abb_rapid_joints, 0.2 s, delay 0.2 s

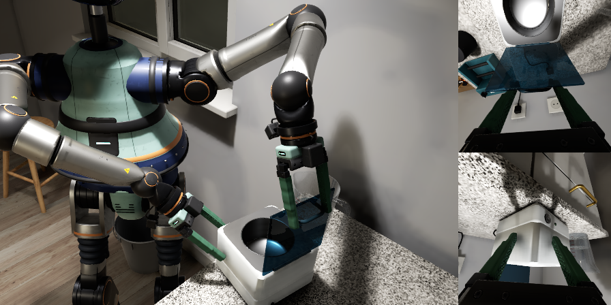R joints 95 -20 -120 83 46 -19 67, 333 304 84, 14 75 -64, -98 20 2, 70. L joints -6 123 7 106 -78 66 -124, 441 458 279, 35 22 -91, -55 84 -1, 71. Torso joints 392. Camera 977 285 771, -83 3 -56, 1 100 4
T_ROB_R: MoveAbsJ [94.8,-20.0,-119.6,83.0,45.5,-19.1,66.9], vmax, fine, tool0;
T_ROB_R: g_MoveTo 69.5;
T_ROB_L: MoveAbsJ [-5.7,123.2,6.7,106.2,-78.0,66.2,-123.8], vmax, fine, tool0;
T_ROB_L: g_MoveTo 71.0;
Set_torso [392.4];

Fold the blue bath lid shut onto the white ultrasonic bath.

T_ROB_R: MoveAbsJ [94.7,-20.3,-119.7,82.6,45.6,-19.0,66.8], vmax, fine, tool0;
T_ROB_R: g_MoveTo 68.6;
T_ROB_L: MoveAbsJ [-1.6,122.8,5.2,109.9,-76.0,69.3,-122.8], vmax, fine, tool0;
T_ROB_L: g_MoveTo 65.0;
